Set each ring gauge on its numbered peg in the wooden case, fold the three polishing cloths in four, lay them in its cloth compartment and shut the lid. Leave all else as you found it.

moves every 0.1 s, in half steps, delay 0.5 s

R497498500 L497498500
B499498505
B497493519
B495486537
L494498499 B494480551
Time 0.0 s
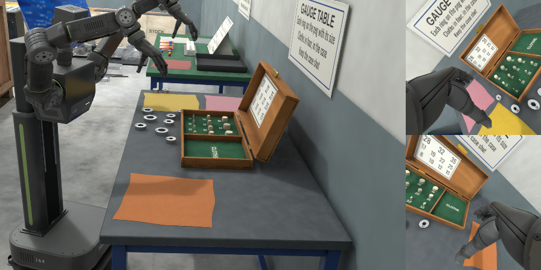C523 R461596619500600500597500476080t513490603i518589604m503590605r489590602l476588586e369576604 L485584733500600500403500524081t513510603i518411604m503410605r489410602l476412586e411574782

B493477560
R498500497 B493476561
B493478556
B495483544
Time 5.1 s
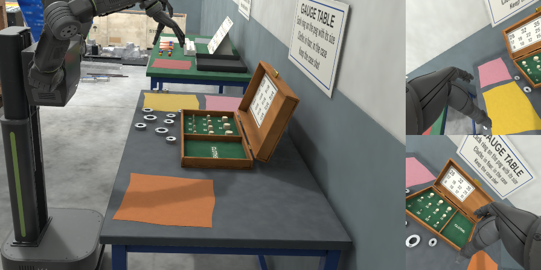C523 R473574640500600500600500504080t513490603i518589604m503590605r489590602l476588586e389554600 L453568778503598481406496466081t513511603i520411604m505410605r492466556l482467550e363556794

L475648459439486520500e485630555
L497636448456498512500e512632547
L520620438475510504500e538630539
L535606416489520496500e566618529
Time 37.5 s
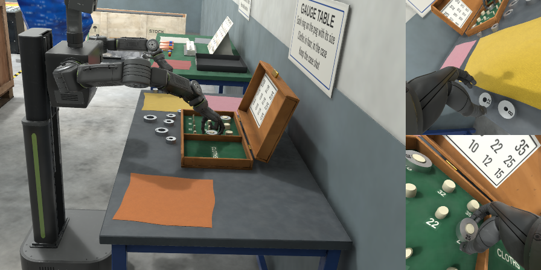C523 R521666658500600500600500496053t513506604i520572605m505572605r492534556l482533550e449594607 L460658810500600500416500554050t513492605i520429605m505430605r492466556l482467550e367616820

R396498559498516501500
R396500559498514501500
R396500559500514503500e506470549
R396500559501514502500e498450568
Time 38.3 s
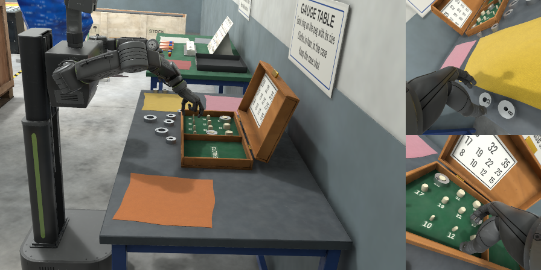C523 R497653673501600500598499483053t513506604i520572605m505572605r492534556l482533550e446582611 L460658811500600500416500554050t513492605i520429605m505430605r492466556l482467550e368616820

R397500556498516501500e474462600
R403508554501514502500e473470601
R413522548501512502500e493498587
R430532537501508502500e517530560
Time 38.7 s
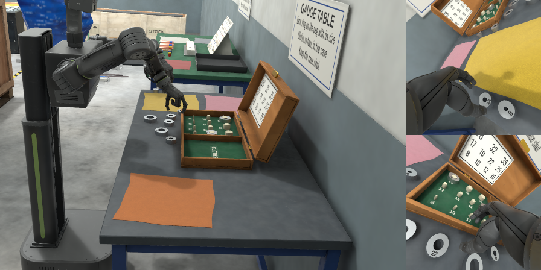C523 R479653684501600500597499474053t513506604i520572605m505572605r492534556l482533550e444571624 L460659810500600500416500554050t513492605i520429605m505430605r492466556l482467550e368616820

R455538523e534552534
R476530511e532548515
R490518503
R494506499500500500500
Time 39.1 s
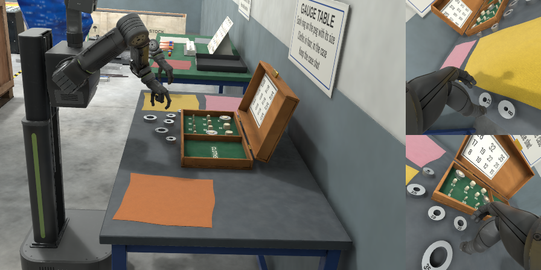C523 R460653695501600500593499464053t513506604i520572605m505572605r492534556l482533550e439563646 L460658810500600500416500554050t513492605i520429605m505430605r492466556l482467550e368617820

hold
hold
hold
R499504498t500495500i500506500m500506500
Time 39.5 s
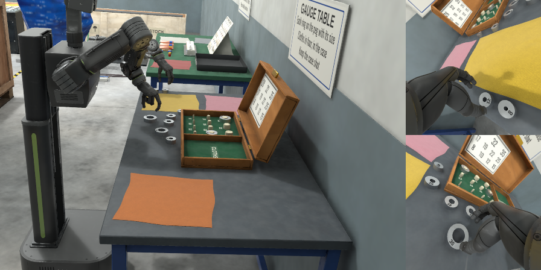C523 R453659699500600500592500461053t513506604i520572605m505572605r492534556l482533550e443569650 L460659811500600500416500554050t513492605i520429605m505430605r492466556l482467550e368617820

R499510498t500493500i500508500m500508500e510516500
R499518498i500506500e514524502
R499526498m500503500e515528506
R499534498e514530512
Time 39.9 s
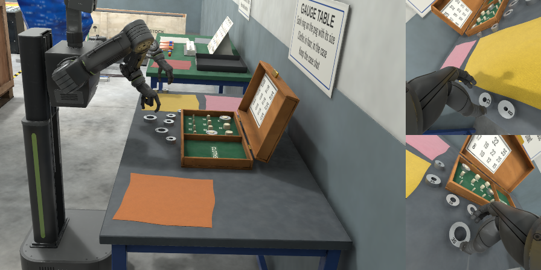C523 R452659700500600500592500461053t513506604i520572605m505572605r492534556l482533550e444571650 L460658811500600500416500554050t513492605i520429605m505430605r492466556l482467550e368617820

R497536500e516530513
R496536498
R496534498501500502500
R498526497
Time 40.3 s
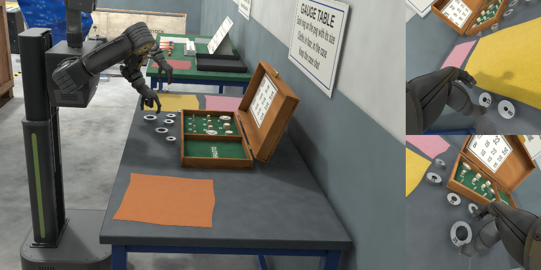C523 R452662700500600500592500461066t513500604i520579606m505579605r492534556l482533550e445573650 L460658811500600500416500554050t513492605i520429605m505430605r492466556l482467550e368617820

R499518498
R499510498
hold
hold
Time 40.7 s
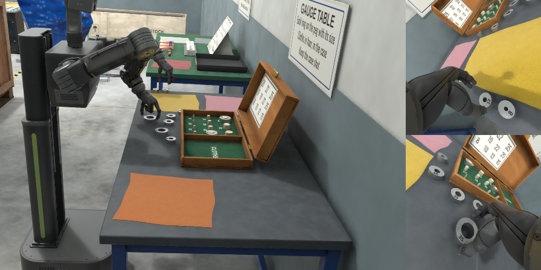C523 R452668700500600500592500462067t513499604i520579606m505580605r492534556l482533550e448578652 L460658811500600500416500554050t513492605i520429605m505430605r492466556l482467550e368617820

hold
Rt500504500i500498500m500498500
Rt500506500i500496500m500495500
Rt500506500
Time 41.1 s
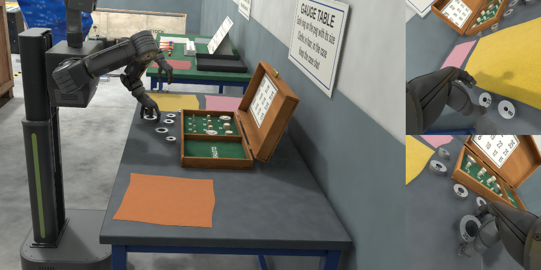C523 R452671700499600500592501462067t513499604i520579606m505580605r492534556l482533550e449581653 L460658810500600500416500554050t513492605i520429605m505430605r492466556l482467550e368617820

Rt500506500i500496500m500495500
Rt500506500i500496500m500495500
Rt500505500i500496500m500495500
Ri500499500m500498499
Rt500513499i500495500m500495499r500500498l500500499
Rt501523497i499490500m500490498l500500498
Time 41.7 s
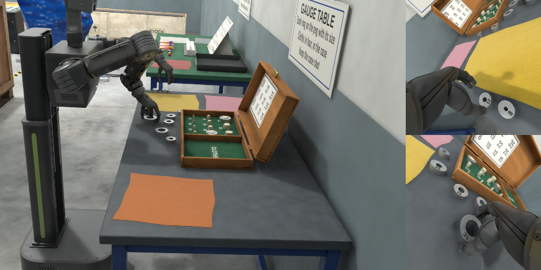C523 R452672700499600500592501462058t513505604i520575606m505575605r492534556l482533550e449581653 L460658811500600500416500554050t513492605i520429605m505430605r492466556l482467550e368617820

Rt501525496i499488500m500488498r500500497l501500498
Rt502525496i499487499m500486498l501500498
Rr500500498l501500498
Rr500500498l500500498
Rt502526495r500500498l500500498
hold
Rr500500498l500501498
R499496498
R499486498
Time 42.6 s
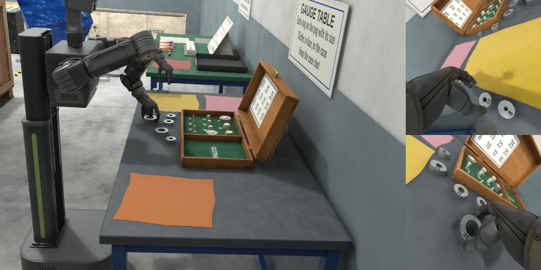C523 R452672700499600500592501461051t513509604i520573605m505573605r492534552l483533547e449581653 L460658810500600500416500554050t513492605i520429605m505430605r492466556l482467550e368617820

R499472498r500501498l500501499
R496444498e483462485
R500422497e471442477
R513412490e458424469
R532418482e450420468
R557442473500504500500r500501499e460438468
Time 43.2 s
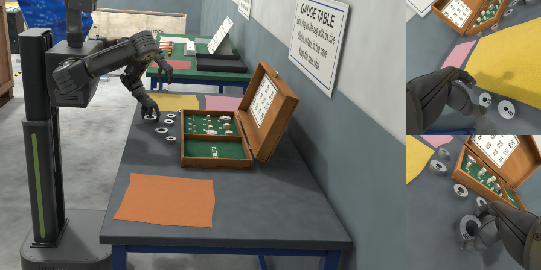C523 R452671700499600500592501461051t513509604i520573605m505573605r492533549l482534544e449580653 L460659811500600500416500554050t513492605i520429605m505430605r492466556l482467550e368617820

R580468465500508500500e483472465
R592488458499510498500e503500462
R598496456499508498500e513514462
R596498454499508498500e516518462
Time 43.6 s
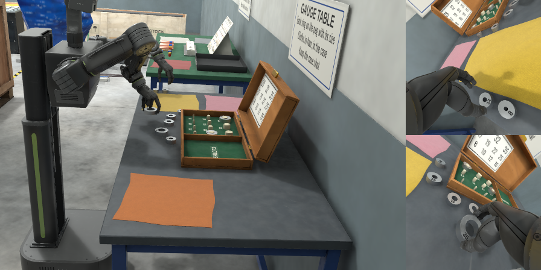C523 R453660699500600500592500461051t513509605i520573605m505573605r492534548l482535543e445571649 L460659811500600500416500554050t513492605i520429605m505430605r492466556l482467550e368617820

R595496456500506497500
R595496456500506497500e521532463
R595498456500508497500
R596500454499508498500
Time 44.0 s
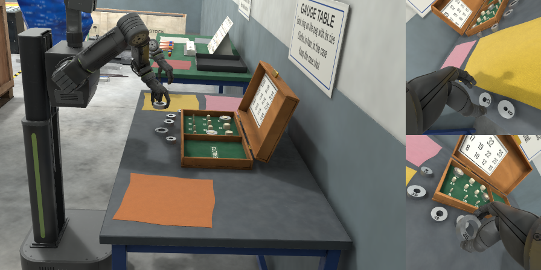C523 R465653694499600500591501458051t513509605i520573605m505573605r492535547l482535543e440564642 L460658811500600500416500554050t513492605i520429605m505430605r492466556l482467550e368617820

R596500454499508498500
R595498456500508497500
R595498456500508497500
R595498456500508497500
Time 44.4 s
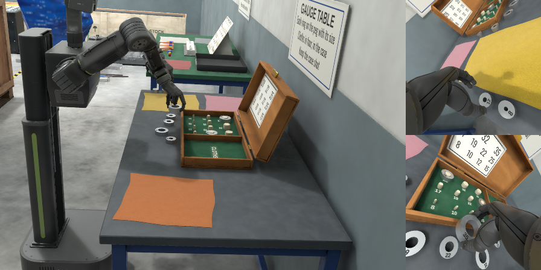C523 R482652687499600500589500455051t513509605i520573605m505573605r492535547l482535543e443568635 L460658810500600500416500554050t513492605i520429605m505430605r492466556l482467550e368617820

R595498456500506497500e525552490
R595498456500506497500
R595498456500508497500
R595498456500508497500
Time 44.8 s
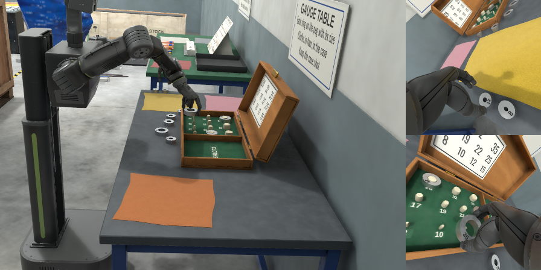C523 R500652679499600500587500450051t513509605i520573605m505573605r492535547l482535543e447574631 L460658810500600500416500554050t513492605i520429605m505430605r492466556l482467550e368617820

R592502458500508497500
R581520464499506498500
R566538468e522576528
R542546479e518570519
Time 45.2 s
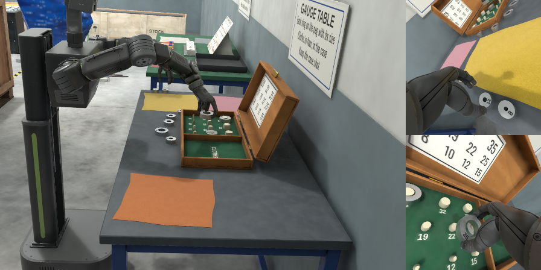C523 R517652672500600500585500447051t513509605i520573605m505573605r492535547l482535543e450581629 L460659811500600500416500554050t513492605i520429605m505430605r492466556l482467550e367617820

R522540485500502497500e512552508
R508526494e507534505
Re504518505
hold
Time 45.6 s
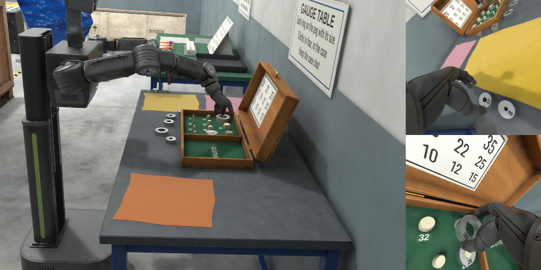C523 R533653665499600500582500443051t513509605i520573605m505573605r492535547l482535543e454591633 L460658811500600500416500553050t513492605i520429605m505430605r492466556l482467550e367617820

hold
hold
R496498498
R496502498
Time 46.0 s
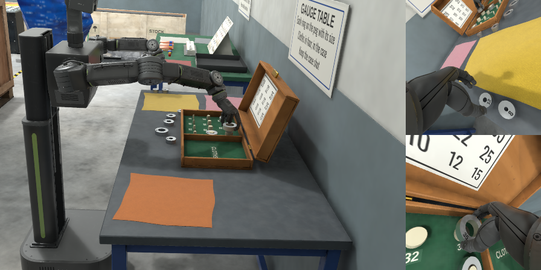C523 R539660662500600500581500442051t513509605i520573605m505573605r492535547l482535543e457600635 L460658810500600500416500554050t513492605i520429605m505430605r492466556l482467550e367617820

R496504498
R496508498
R496508498
R496508498
R498508497
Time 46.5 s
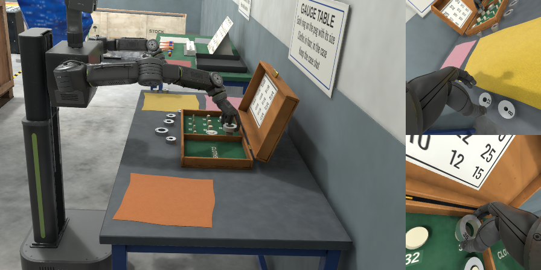C523 R539661662500600500581500442051t513509605i520573605m505573605r492535547l482535543e457601635 L460659810500600500416500554050t513492605i520429605m505430605r492466556l482467550e367617820

R498510497
R496510498
R496510498
R497508500
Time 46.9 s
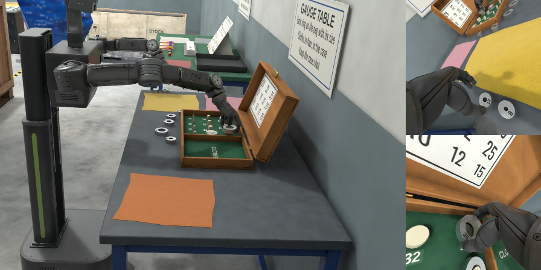C523 R539663662500600500581500442051t513509605i520573605m505573605r492535547l482535543e457601635 L460659811500600500416500554050t513492605i520429605m505430605r492466556l482467550e367617820

R499508498
R499508498
R498510497
R496508498
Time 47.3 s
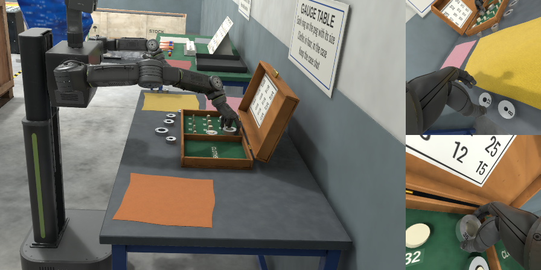C523 R539665662500600500581500442051t513509605i520573605m505573605r492535547l482535543e457603635 L460659810500600500416500554050t513492605i520429605m505430605r492466556l482467550e367617820

R496506498
R496504498
hold
hold
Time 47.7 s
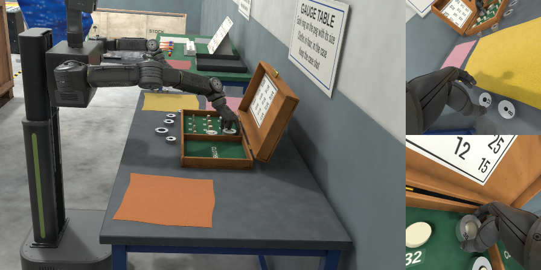C523 R539667662500600500581500442051t513509605i520573605m505573605r492535547l482535543e457604636 L460658811500600500416500554050t513492605i520429605m505430605r492466556l482467550e367617820

R499500498t501519497i499490500m500490499r500501500
Rt500506500i500497500m500497500
Rt500499500i500501500m500501500r500499500
Rt500499500i500501500m500501500r500499500
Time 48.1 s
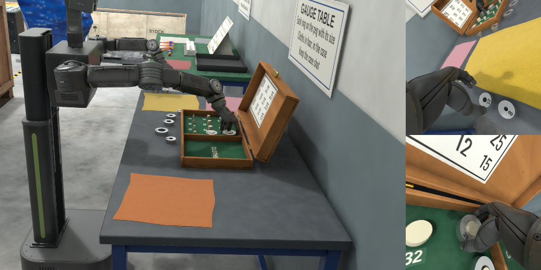C523 R539669662500600500581500442051t513509604i520573605m505573605r492535547l482535543e457605636 L460658810500600500416500554050t513492605i520429605m505430605r492466556l482467550e367617820

Rt500499500i500502500m500502500
Rt500498500i500502500m500502500
Rt500497500i500504500m500504500
Ri500502500
Ri500499500
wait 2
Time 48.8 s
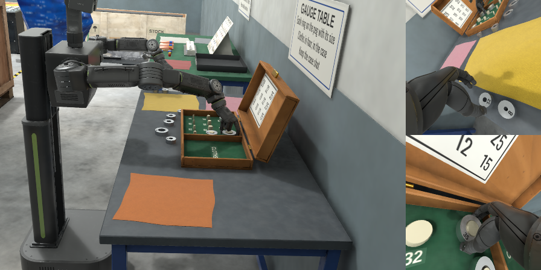C523 R539669662500600500581500442058t513506604i520576605m505576605r492535547l482535543e457605636 L460659811500600500416500554050t513492605i520429605m505430605r492466556l482467550e367617820

Rt500498500m500499500r500499502l500499503
Rm500497500r500499505
R495498497t500499500r500499504l501498503
Rl500499504
Rt500501500r500500502
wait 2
R499486498r500500502
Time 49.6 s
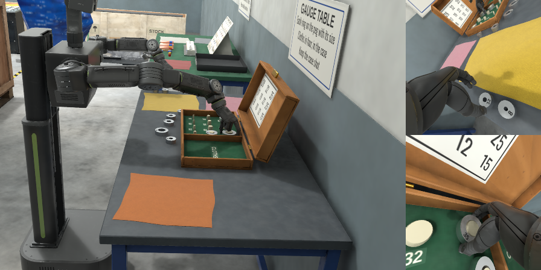C523 R539669662500600500581500442062t513502605i520576605m505577605r492534549l482534545e457605636 L460658811500600500416500554050t513492605i520429605m505430605r492466556l482467550e367617820

R498468497l501500501
R496438498r499500502
R488418497
R458424498500494500500
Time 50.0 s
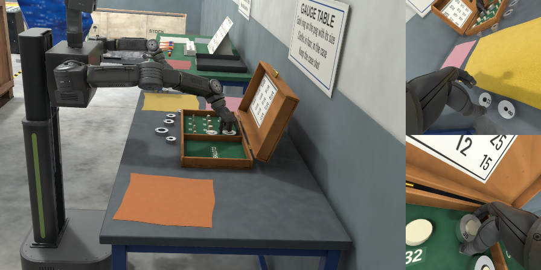C523 R539669662500600500581499442060t513503604i520576605m505576606r492534553l482533549e457605635 L460658810500600500416500554050t513492605i520429605m505430605r492466556l482467550e367617820

R423446500500490500500
R396472501501486502500
R385486499501484502500 L498496497500500500500
R379494499500484503500e465450433
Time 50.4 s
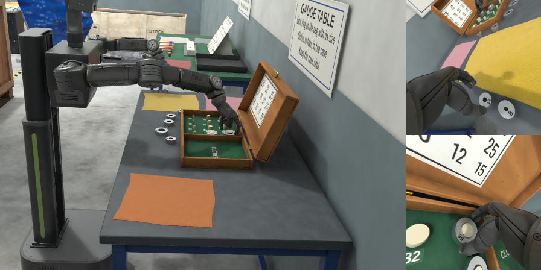C523 R539662662501600500581499442060t513503604i520576605m505576606r492534555l482533550e457602635 L460659810500600500416500554050t513492605i520429605m505430605r492466556l482467550e367617820

R378498500500484503500 L499498498
R377500503501484504500
R379500502501484504500
R379498502500484503500e466462463
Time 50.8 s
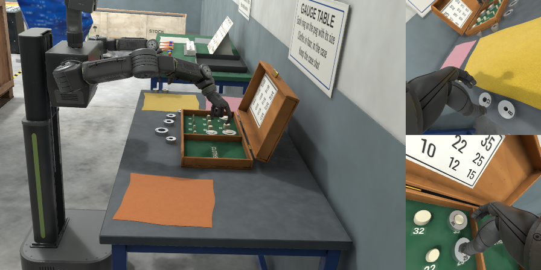C523 R526653662501600500585499447060t513503604i520576605m505576606r491534555l482533550e453591625 L460658810500600500416500554050t513492605i520429605m505430605r492466556l482467550e367617820

R378498500500484503500e463454476
R378498500500484503500e465458479
R380502500500486503500e471470480
R390514500500488503500e483486485
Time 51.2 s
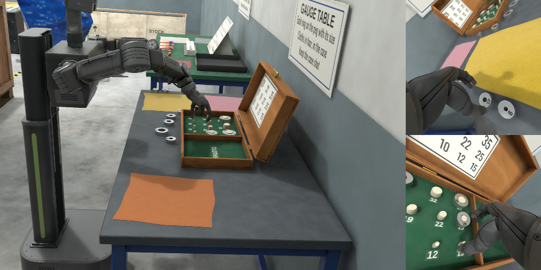C523 R505653663501600500590499456060t513503604i520576605m505576606r491534555l482533550e447583613 L460658811500600500416500554050t513492605i520429605m505430605r492466556l482467550e368617820

R408528499501490504500e491488502
R435536498e500486516
R460536498e506492521
R479526499
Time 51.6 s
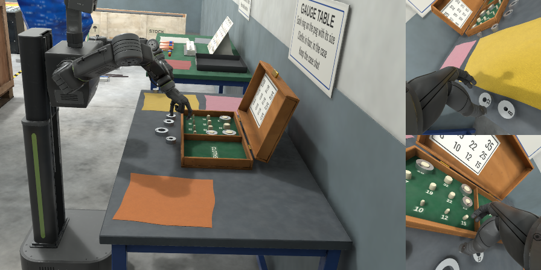C523 R484652663501600500594499465060t513503604i520576605m505576606r491534555l482533550e441576607 L460658811500600500416500554050t513492605i520429605m505430605r492466556l482467550e368617820

hold
R496504498500500500500
hold
R499498498
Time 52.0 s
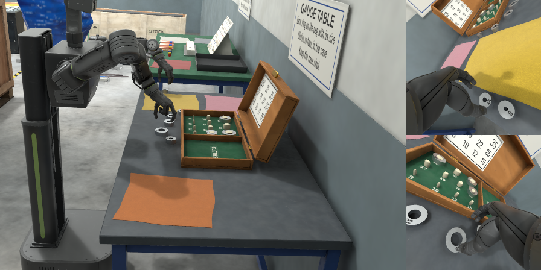C523 R470657664500600500595500470060t513503604i520576605m505576606r491534555l482533550e438573606 L460658810500600500416500554050t513492605i520429605m505430605r492466556l482467550e368617820

hold
hold
hold
hold
R500500497
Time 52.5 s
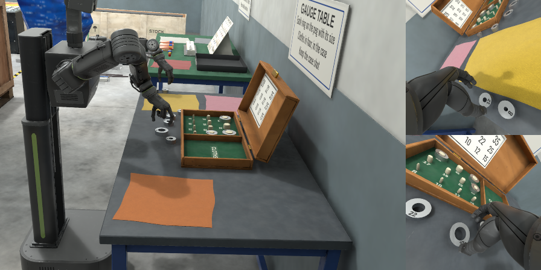C523 R468659664500600500595500470060t513503604i520576605m505576606r491534555l482533550e439573608 L460658810500600500416500554050t513492605i520429605m505430605r492466556l482467550e368617820

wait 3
R497504500t500498500i500502500m500502500
R497512500
R497526500t500498500
R499540498
R499548498
R496548498
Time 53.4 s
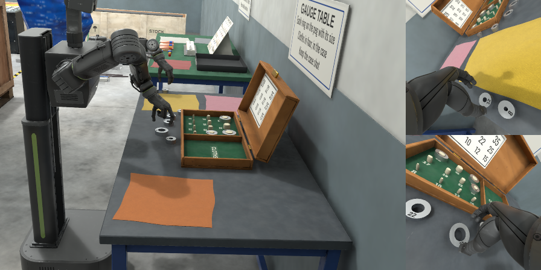C523 R469659664500600500595500470060t513503604i520576605m505576606r491534555l482533550e439573608 L460658810500600500416500554050t513492605i520429605m505430605r492466556l482467550e368617820

R496538498
R497526500
R499514498
hold
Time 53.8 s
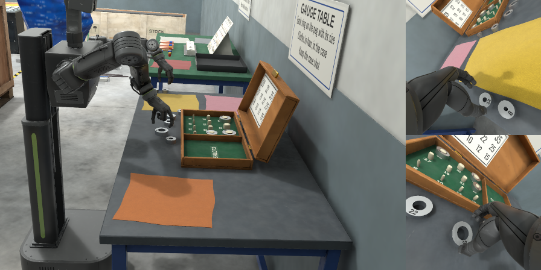C523 R469663664500600500595500470064t513501605i520578605m505577606r491534555l482533550e441575610 L460658811500600500416500554050t513492605i520429605m505430605r492466556l482467550e368617820

hold
hold
Rt500503500i500497500m500498500
Rt500505500i500495500m500495500
